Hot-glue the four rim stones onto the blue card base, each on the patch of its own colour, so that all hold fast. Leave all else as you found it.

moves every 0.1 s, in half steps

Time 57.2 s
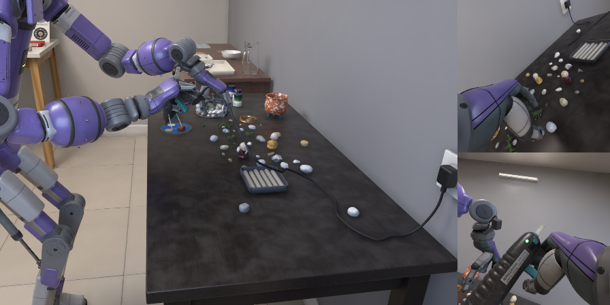C523 R477577528570544556549413506028t515517624i521563625m505557624r487569621e381568446 L494599569500600500400500509043t515482625i524425626m506424626r490460566e406566610

hold
B502498498
B506494492
B511488483
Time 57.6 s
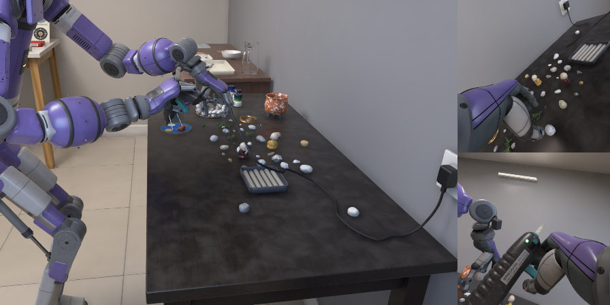C523 R478576525571544555549413506028t515517624i521563625m505557624r487569621e381568445 L495599566500600500401500511043t515482625i524425626m506424626r490460566e408566608

B515483475
B519477469
B523473463
B527468457
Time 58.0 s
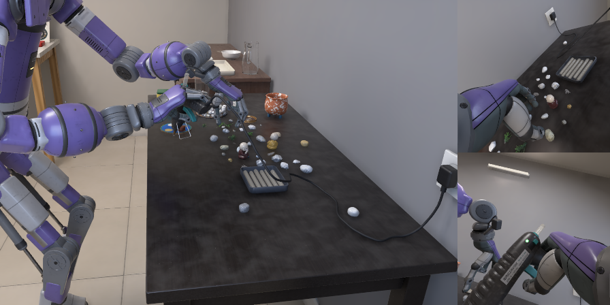C523 R486577503576544548550413501028t515517624i521563625m505557624r487569621e381568434 L507599543500600500402500520043t515482625i524425626m506424626r490460566e422566595

Rr500498500 B530466453
B531463449
B533461446
B533460446
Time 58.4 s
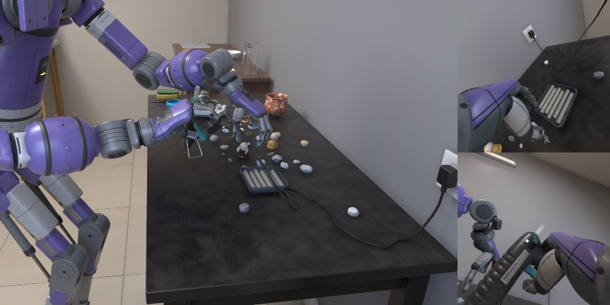C523 R494577469582544536549413493028t515517624i521562625m505557624r487567622e380568417 L521599505500600500406500534043t515482625i524425626m506424626r490460566e444566570

B533460446
B532461447
B530464450
B528467454
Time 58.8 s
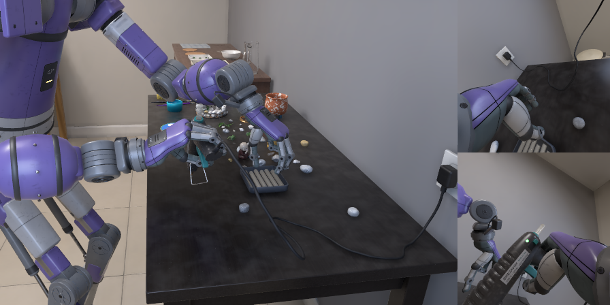C523 R496577434587544524548413486028t515517624i521562625m505557624r487567622e376567399 L528599465500600500412500548043t515482625i524425626m506424626r490460566e463566540

B525471460
B522475465
B517480472
B513485478
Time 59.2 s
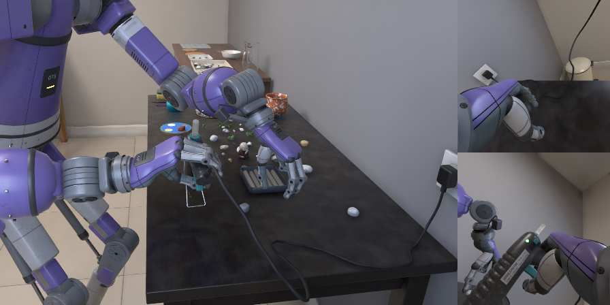C523 R495577411588544515546413481028t515517624i521562625m505557624r487567622e371567388 L530599439500600500417500556043t515482625i524425626m506424626r490460566e473566519

B509491487
B504496494
hold
hold
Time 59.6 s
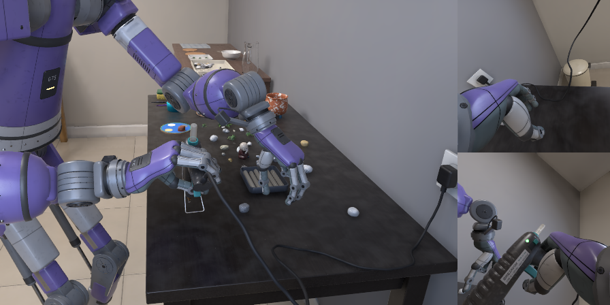C523 R495577408589544513546413481028t515517624i521562625m505557624r487567622e370568385 L530599435500600500418500558043t515482625i524425626m506424626r490460566e475566514

hold
hold
hold
hold
hold
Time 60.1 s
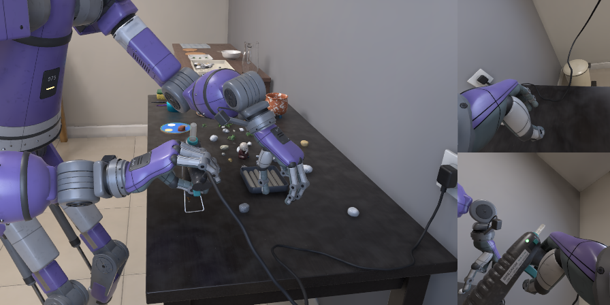C523 R495577408589544513546413481028t515517624i521562625m505557624r487567622e370568385 L530599435500600500418500558043t515482625i524425626m506424626r490460566e474566514

L490500517
Rt500510499r500498499 L480500537
L468500560500502500500
L462500571
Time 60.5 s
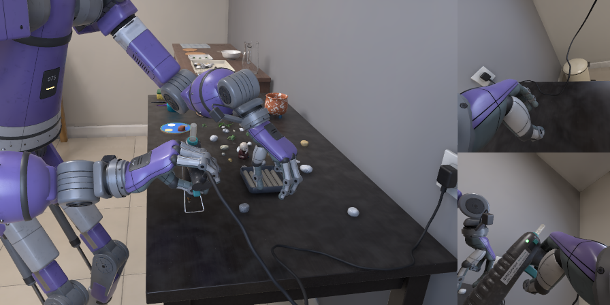C523 R495577408589544513546413481028t515517624i521562625m505557624r487566621e370568385 L526599442500600500419500558043t515482625i524425626m506424626r490460566e473569521

L460502576
L461500574
L468500560502502501500
L477502540
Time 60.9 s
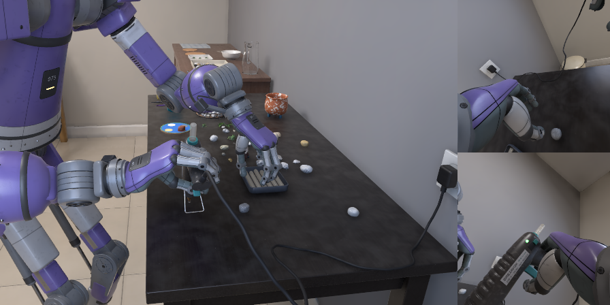C523 R495577408589544513546413481028t514517624i521562625m505557624r487566621e370568385 L518599457501600500419501559043t515482625i524425626m506424626r490460566e467573536

L488502521
hold
hold
hold
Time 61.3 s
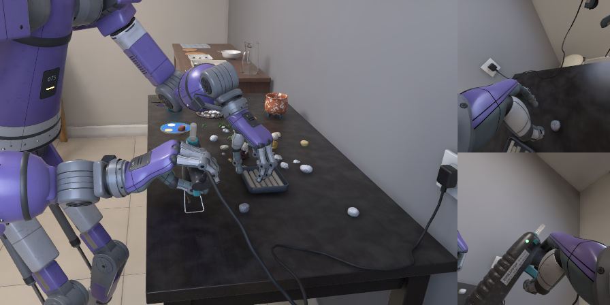C523 R495577408589544513546413481028t514517624i521562625m505557624r487566621e370568385 L517599459500600500419500559043t515482625i524425626m506424626r490460566e466574539

L496526494
L493554490
Rt502509499r501500500 L492580489
L493584490
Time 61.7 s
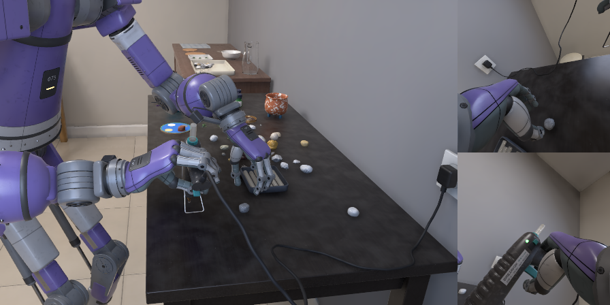C523 R495577408589544513546413481028t514517624i521562625m505557624r488566621e370568385 L516609458500600501419500559043t515482625i524425626m506424626r490460566e463576538

L494572493
L496550498
L500526500
L500510500
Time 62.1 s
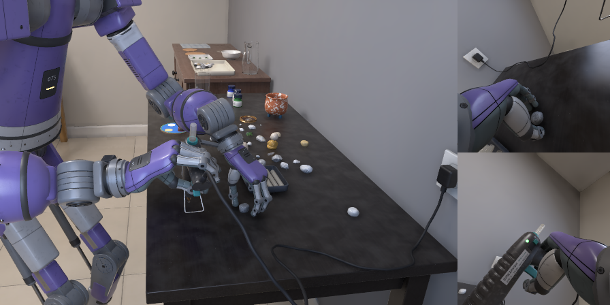C523 R495577408589544513546413481027t515517624i521562625m505557624r488567621e370568385 L515620457500600500419500559043t515482625i524425625m506425625r490460566e460578537

hold
L499504502499500502500t500496500i500503500m500503500
Lt500494500i500505500m500505500
L499504502500500500500i500505500
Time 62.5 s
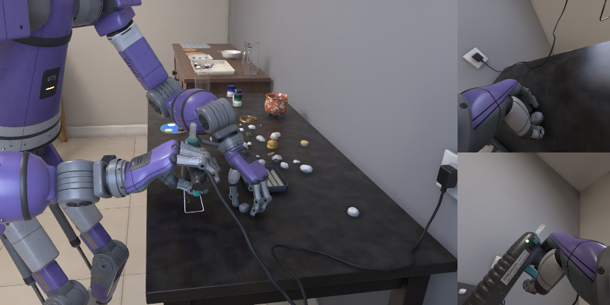C523 R495577408589544513546413481027t515517624i521562625m505557624r488567621e370568385 L515620457499600500419500559038t515481625i524428626m506428625r490460566e460578537

Lt500494500i500506500m500505500
Lt500494500i500506500m500505500
Lt500494500i500506500m500505500
Lt500493500i500506500m500505500
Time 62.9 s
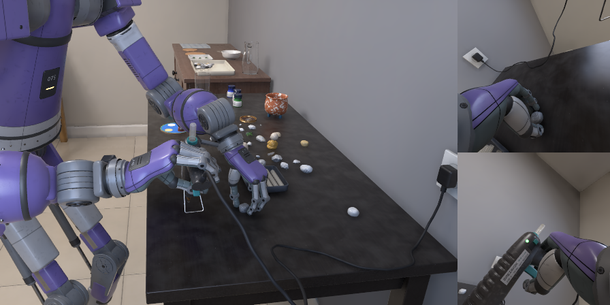C523 R495577408589544513546413481027t515517624i521562625m505557624r488567621e370568385 L515620457499600500420500559028t515478625i524435626m506434625r490460566e460578537

Lt500492499i500506500m500505500
Lt500492499i500506500m500505500
Lt500492499i500506500m500505500
Lt500493500i500506500m500505500
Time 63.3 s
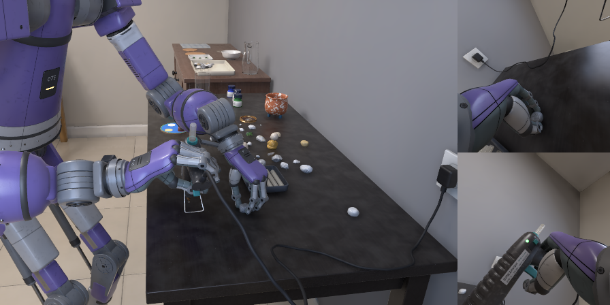C523 R495577408589544513546413481027t515517624i521562625m505557624r488567621e370568385 L515620457500600500419500559018t514473625i524441626m506440626r490460566e460578537

Rt503509499r499500500 Lt501499500i499501500m500505500
Lt501496499i499502499m500501499
Lt501491497i499506498m500503498
Lt502485496i499509497m500505497r500500497
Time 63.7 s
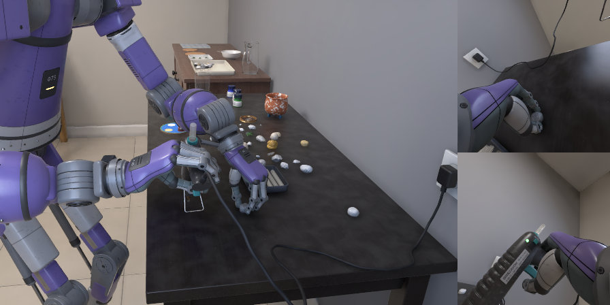C523 R495577408589544513546413481027t516517624i521562625m505557624r487567621e370568385 L515620457500600500419500559016t514472625i524442626m506441625r490460566e460578537

Lt502482495i498510497m500507497
Lr500500497
Rt500509499 Lr500500497
hold
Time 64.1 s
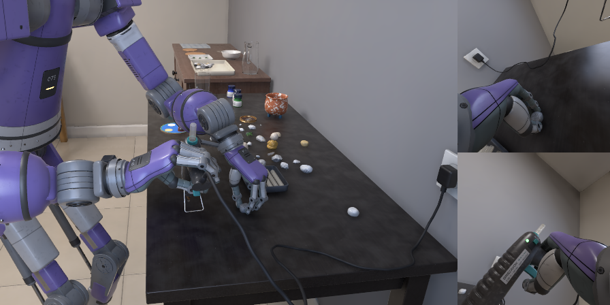C523 R495577408589544513546413481027t516518624i521562625m505557624r487567621e370568385 L515620457500600499419501559015t514472624i524442626m506442625r490460561e459578537

Lr500500497
hold
R501500503t501511499i500495499 L499502502r500499497
R509500519500498500500t501513498i500494498m500499500 L499484502
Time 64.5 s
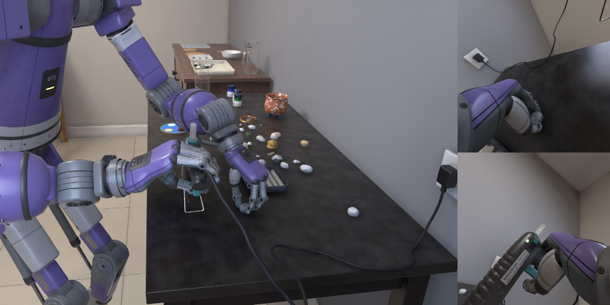C523 R495577408589544513546413481027t515518624i521562625m505557624r487567621e370568385 L515620457500600500419500559015t514472624i524442626m506442625r490459558e459578537

R518504542500494500500 L497462505e515490509
R526506563500490500500i500495499r500499500 L498444523500504500500i498510496r500499498
R532508577500490500500t502512499i500497500 L496444547500508500500
R535508585500488500500 L493454572500510500500
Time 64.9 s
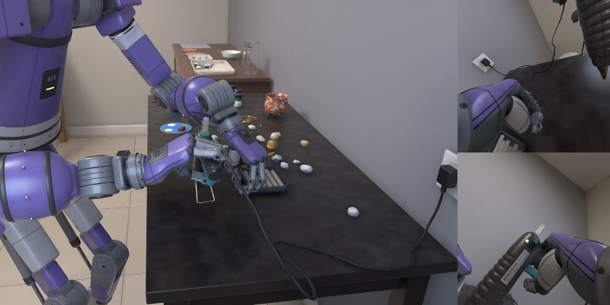C523 R501578422588544519547413484025t515519624i521562625m505556624r487567621e376574391 L514609463500600500422501562015t514472625i524442626m506442625r490458556e462576543

R537510590501488503500 L490468588502512501500
R537508590499488502500i499494498 L490474597501514503500
R537508590500488500500e551524542 L491474595499514502500
R537510590500486500500 L489474594500514500500
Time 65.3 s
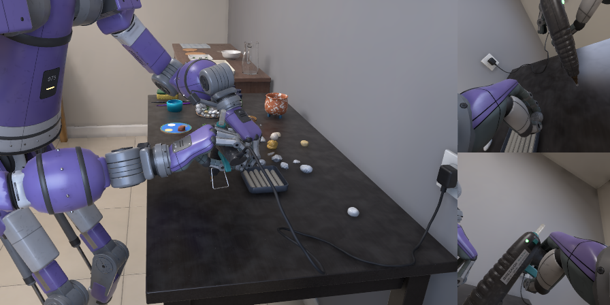C523 R509580442586544527548413488024t515519624i521561624m505556624r487567621e386581401 L512603483500600500428500569015t514472625i524442626m506442625r490458556e460569562

R536510588500486500500 L490476592502512501500
R535510585500488500500i500496500r500498500 L491478591501512503500
R534508582500488500500 L492476589499512502500
R529506566499490502500 L491480571500510500500
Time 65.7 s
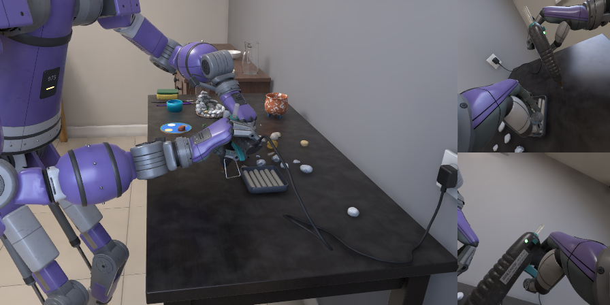C523 R516582459583544534549413493025t515519624i521562625m505556624r487566621e397584410 L510598502500600500434500575015t514472625i524442626m506442625r490458556e455555581

R518504546499494502500 L494488550502508501500
R510504522 L497494525
R504502506502498501500 L499498511
R500500500
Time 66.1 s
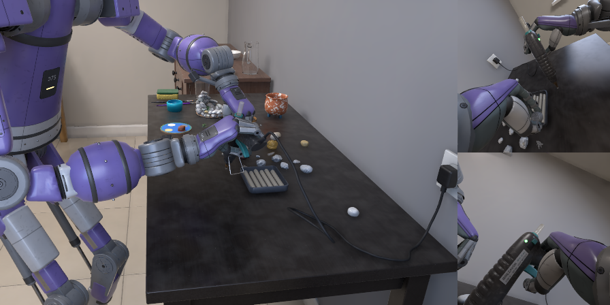C523 R518582464582544536549413493025t515519624i521562625m505556624r487566621e401585414 L509597506499600501437499577015t514472625i524442626m506442625r490458556e454548587

hold
hold
hold
hold
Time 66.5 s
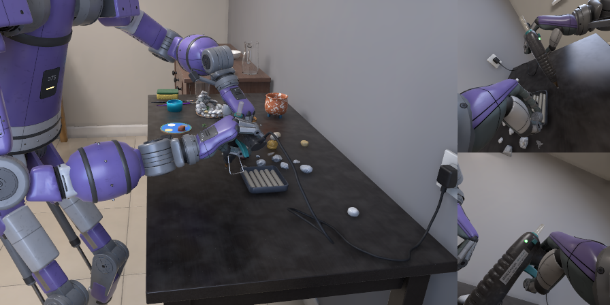C523 R518582464582544536549413493025t515519624i521562625m505556624r487566621e401584413 L509597506499600501436499577015t514472625i524442626m506442625r490458556e454548587

R497502501
hold
hold
hold
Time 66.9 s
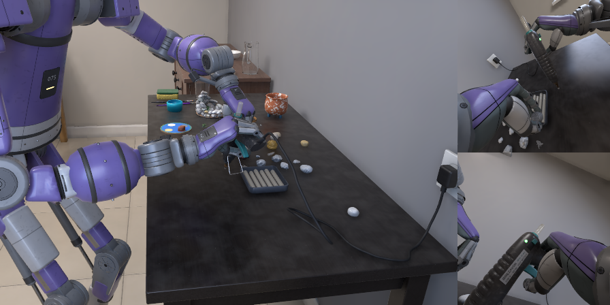C523 R518583464582544536549413493025t515519624i521562625m505556624r487566621e401584413 L509597506499600501436499577015t514472625i524442626m506442625r490458556e454548587

hold
B499502505
B499505514
B499509526
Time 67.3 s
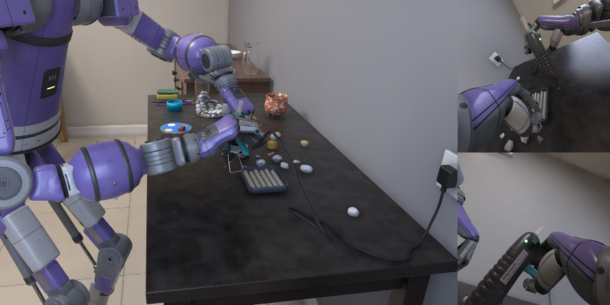C523 R518583469581544538549413494025t515519624i521562625m505556624r487566621e402584414 L509597511499600501434499575015t514472625i524442626m506442625r490458556e452548589

B498513538
R502500501 B497517549
B497521559
Ri500493498 B496524567
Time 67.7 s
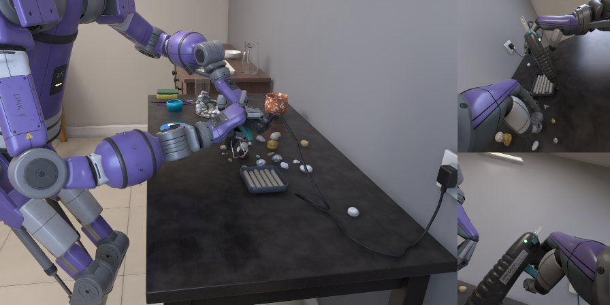C523 R521583495575544550550413502025t515519624i521562625m505556624r487565621e413584423 L506597536499600501424499565015t514472625i524442626m506442625r490458556e439548603

B496525573
B495526577
B495528581
B495528582
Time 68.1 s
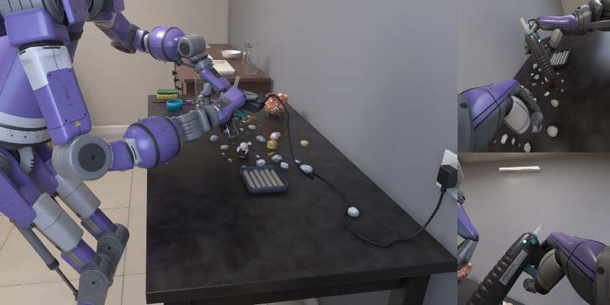C523 R517583537561544566548413513025t515519624i521561625m505556624r487565621e428584441 L493597572499600501411499546015t514472625i524442626m506442625r490458556e414548623

B495527579
B495526576
B496525572
B496523566
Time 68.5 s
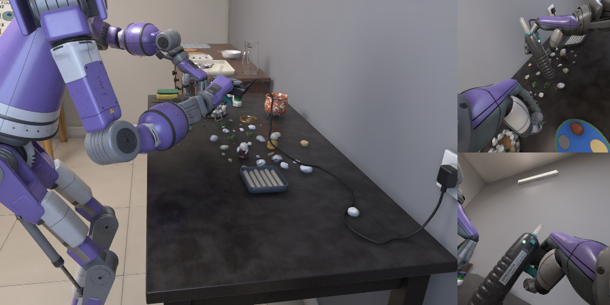C523 R505583574546544577544413523025t515519624i521561625m505556624r487565621e439584462 L474597604499600500403499526015t514472625i524442626m506442625r490458556e384548636

B497520556
B497516547
B498512537
B499508525
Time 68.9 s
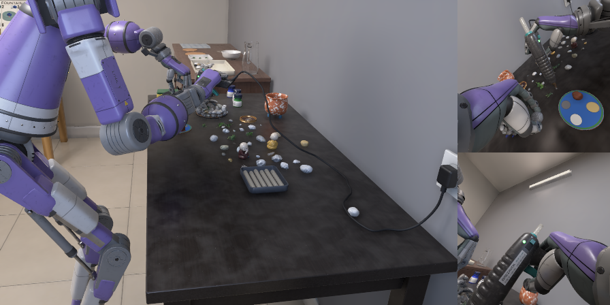C523 R494583595535544583541413529025t515519624i521561625m505556624r487565621e443584477 L459597620499600500401499513015t514472625i524442626m506442625r490458556e364548641

B500504513
hold
hold
Lt503483496r500499500
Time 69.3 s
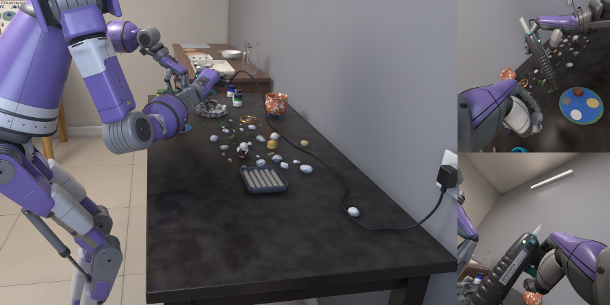C523 R493583597534544583540413529025t515519624i521561625m505556624r487565621e444584479 L458597621499600500401499511015t514472625i524442626m506442625r490458556e361548641

hold
hold
hold
R498502499
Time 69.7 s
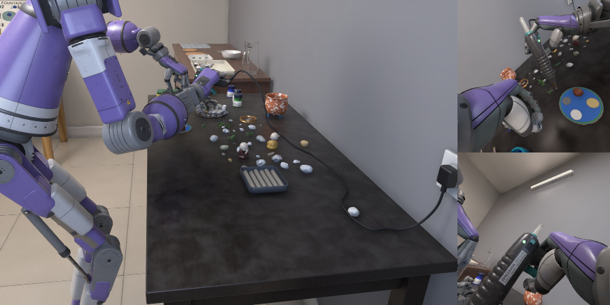C523 R493583597534544583540413529025t515519624i521561625m505556624r487565621e444584479 L458597621499600500401499511015t515472625i524442626m506442625r490457556e361548641

R494522495503502504500t504520496i499491498m500498499r500498500
R487546490503502508500t504529492i499486495m500495498r500497499
R484556488505502509500t504529492
R485548489504502506500r501497499
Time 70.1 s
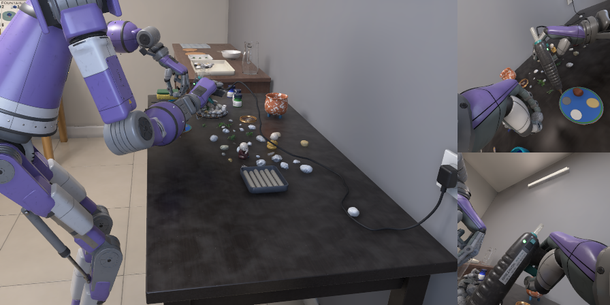C523 R490591595533543584544414526018t515523623i521558623m505552622r487563620e445584477 L458597621499600500401499511015t515472625i524442626m506442625r490457556e361548641

R490530493m500498499
R496510498501500503500i499489497
hold
hold
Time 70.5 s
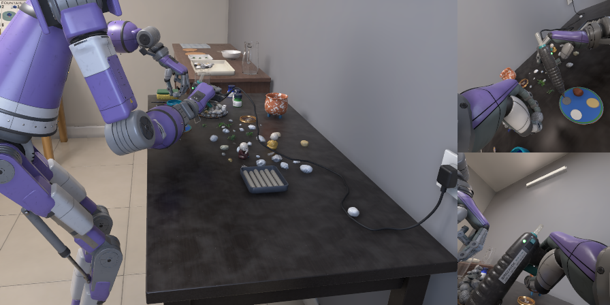C523 R489594595533542584546415525016t515524623i521559623m504552622r488561620e446583477 L457597622499600500401499511015t515472625i524442626m506442625r490457556e361548641

hold
hold
hold
hold
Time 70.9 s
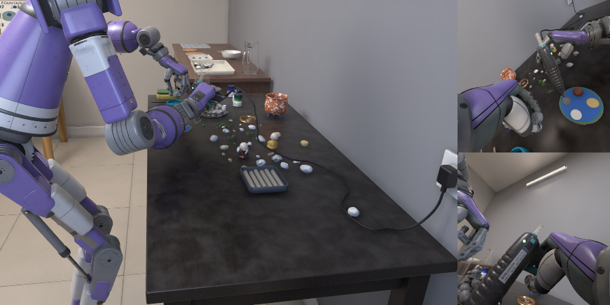C523 R489594595533543584546415525015t515525622i521559623m504552622r488561620e445583477 L457597622499600500401499511015t515472625i524442626m506442625r490457556e361548641

hold
hold
hold
Rm500499499r500498500
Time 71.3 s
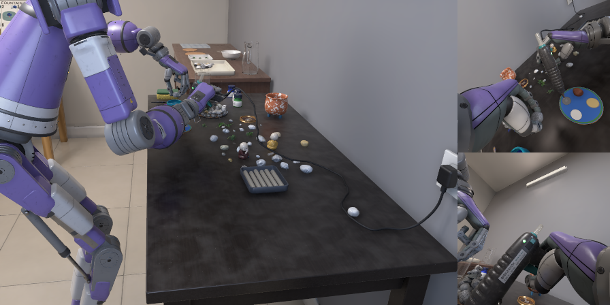C523 R489594595533543584546415525014t515526622i521559623m504551622r488561620e445583477 L457597622499600500401499511015t515472625i524442626m506442625r490457556e361548641

hold
hold
Rt503516497i500494499m500501501 Lt502484495i498509497m499505498
Rt502511498i500496500m500502501 Lt502485496i498508497
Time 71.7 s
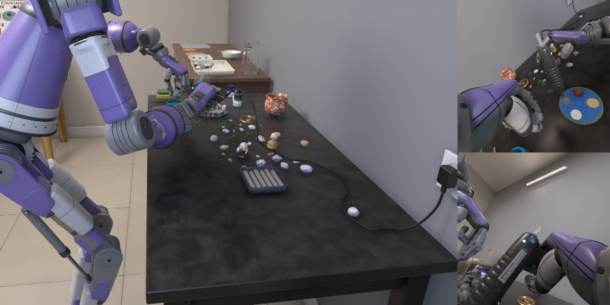C523 R489594595533543584546415525015t515525623i521559624m504551621r488560620e445583477 L457597622499600500401499511015t515471625i524442626m506442625r490457556e361548641

Rt502508499i500498500m500503501r499500500 Lt502486496m500504498
R501494498t502507499m500504502
R501476498t502507499r500501500 Lt502487497m500504499
R499454493t502507500i500496500m500503502 L502502496
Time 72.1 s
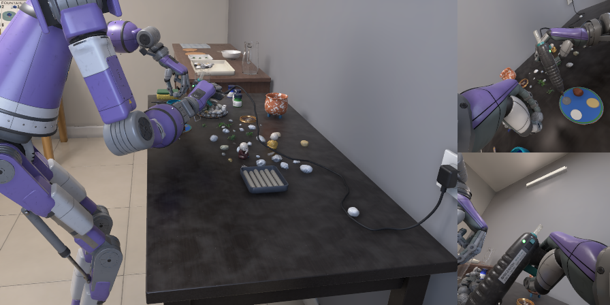C523 R490591594533543584546415525023t516521623i521561625m504555623r488561620e445584476 L458597622499600500401499511015t515471625i524441626m506441625r490457556e361548641

R494444471t501507500i500497500r500501500 L508510482
R493446439 L516522461
R491460414t501509499r500502501 L527534438501498498500
R489468400 L534544423
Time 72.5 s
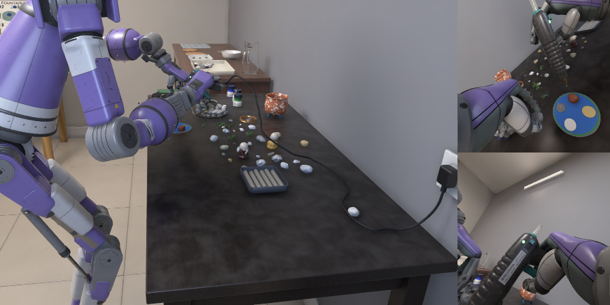C523 R488582583533543584546415526027t515518624i521563625m504557624r488562621e438584466 L461602614499600500401499511015t515472625i524442626m506441626r490457556e365556637

R488476399 L533550425501498498500
R488478402t502509499 L530556432
R491482421 L518554457
R494488442t502508499r500499500 L508550482t502488497i499508498m500504498
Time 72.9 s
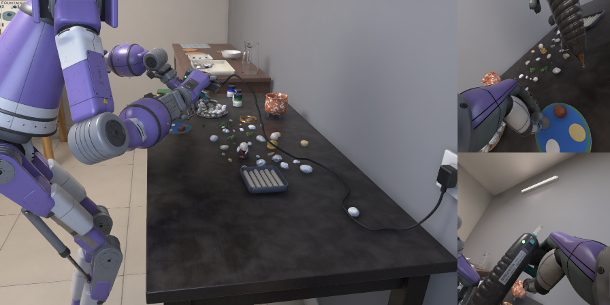C523 R486577562533543584546415526027t516518624i521563625m504557624r488564621e436576447 L467614601500600501401500510015t515472625i524442626m506441626r490457556e372568628

R497494470i500496499 L501540498
L500528500
Rt501509499i499495499 L497516501
hold
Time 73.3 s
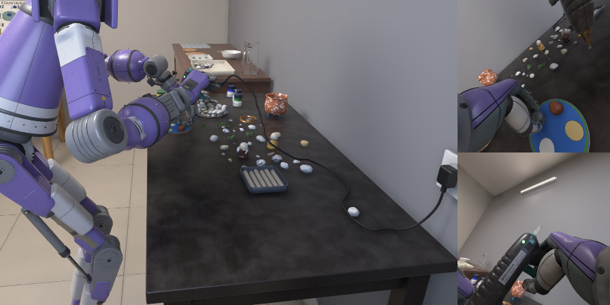C523 R485576560533543584546415525027t516518624i521562625m504557624r488563621e436573443 L467619601500600500401500510015t515472625i525442626m506441625r490457556e372570625

hold
hold
hold
Lt501490498i498505498m500503499
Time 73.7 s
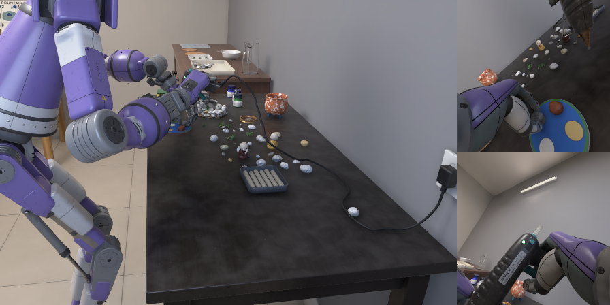C523 R485576560533543584546415525027t515518624i521562625m504557624r488563621e437573443 L467619601500600500401500510015t515472625i525442626m506441625r490457556e371570625

Lt500497499i499502499m500501499
L499500502t500501500i500499500m500499500
Lt500502500i500499500m500499500
Lt500502500i500498500m500498500
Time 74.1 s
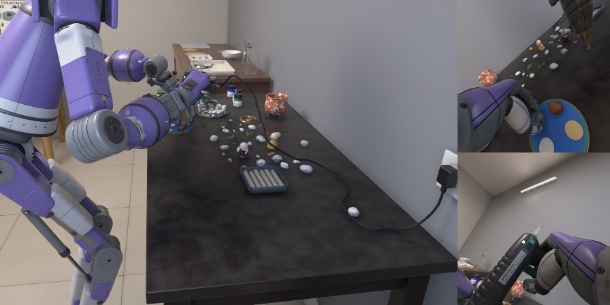C523 R485576560533543584546415525027t515518624i521562625m504557624r488563621e437573443 L467619601500600500401500510019t514474625i525441626m506440625r490457556e371570626

Lt500502500i500497500m500497500
Rt500509499i500496499 Lt501505500i500492500m500493500r500501502
Lt501506500i499487499m500491500r500501505
Li500487499r500501505
